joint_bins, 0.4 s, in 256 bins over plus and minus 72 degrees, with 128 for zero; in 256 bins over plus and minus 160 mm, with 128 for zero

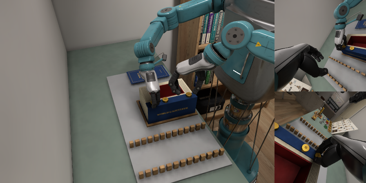R joints 82 9 -85 63 98 -55 -35, 532 53 127, 0 1 -100, 14 99 1, 19, tips 17 30 124, 24 60 123, 8 68 126. L joints 113 62 -92 115 85 -66 31, 483 228 311, 0 0 -100, -90 43 0, 35, tips 16 -22 124, 24 -72 126, 7 -72 125. Torso joints 359. Base. Camera 756 698 748, -18 -75 -64, -96 28 -5

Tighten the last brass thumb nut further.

135 134 114 146 108 144 181 11 128 128 128 128 129 128 128 128 128 128 128 128 128 128 128 128 94 128 128 128 128 128 128 128 128 128 128 128 128 128
